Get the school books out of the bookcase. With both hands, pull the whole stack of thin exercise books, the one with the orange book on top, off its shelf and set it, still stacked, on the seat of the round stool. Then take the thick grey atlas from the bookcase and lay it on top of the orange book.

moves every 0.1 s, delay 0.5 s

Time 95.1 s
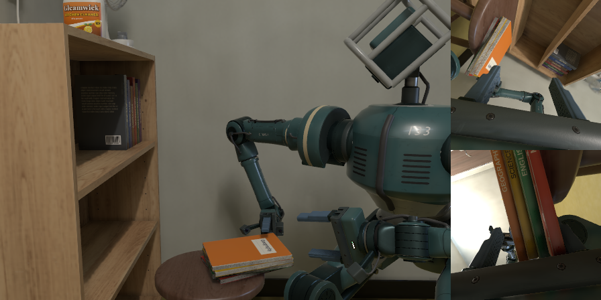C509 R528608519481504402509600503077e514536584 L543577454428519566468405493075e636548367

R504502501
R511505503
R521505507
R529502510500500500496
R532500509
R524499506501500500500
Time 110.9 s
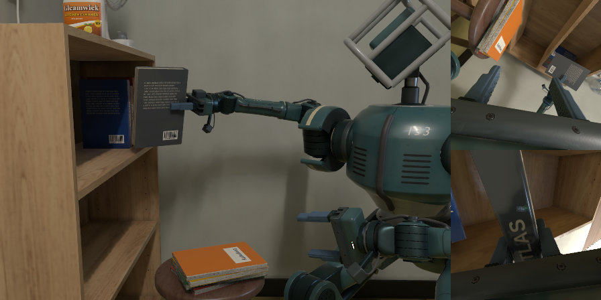C509 R457513562418498442556525421032e575525603 L543577454428519566468405493075e636548367

R519518473505486513500
R519516473505486512500
R519516473505486512500
R520517473504487513500e492521496
R520518474504487513500e493520496
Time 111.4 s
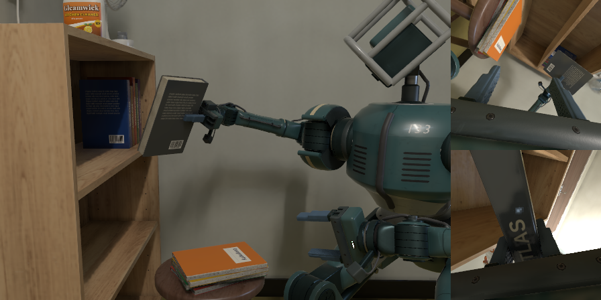C509 R468520548438492422568545442032e574542603 L543577454428519566468405493075e636548367

R520517474505486512500e490518496
R519517474505486512500e489515496
R519518475505487512500e489513496
R520518475504487512500e489510496
R520518475504486512500e488508497
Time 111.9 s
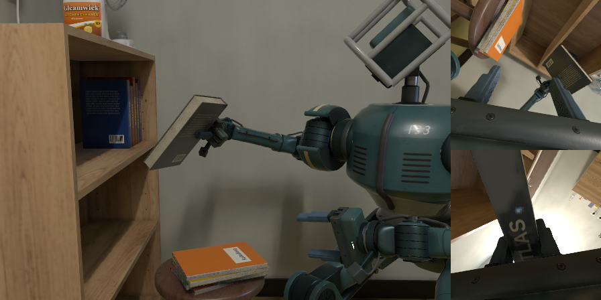C509 R479531534462490408567566465032e571554602 L543577454428520566468405493075e636548367

R519520477504486513500e488508497
R517524480504487513500e488508496
R514530485503488514500e490511495
R511537490502489515500e491513494
R507542497500490515500
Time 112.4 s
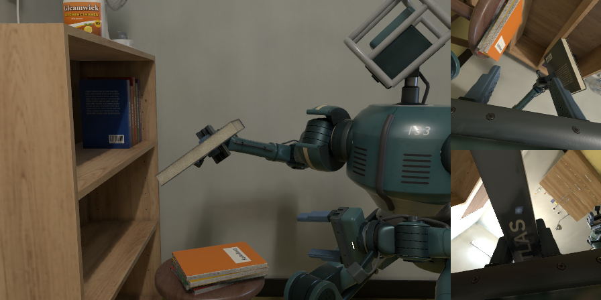C509 R489541520489495401556582490032e565561600 L543577454428519566468405493075e636548367

R503543503498492514500e494506497
R499544508496495513500e494498500
R497544511496496512500e492499499
R496542513496496511500e491508495
R496541513496497511500e491516491
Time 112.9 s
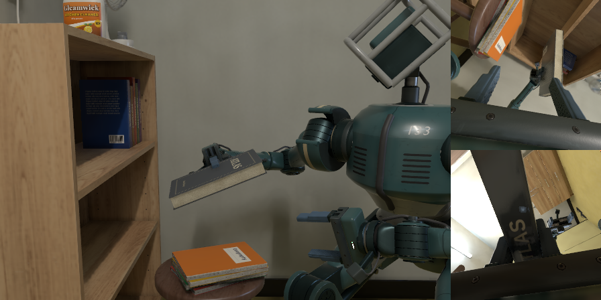C509 R497558512512503401532594507032e558565598 L543577454428519566468405493075e636548367

R496536511496497510500e493517490
R497527508496498507500
R498515505497499504500
R500505502
hold
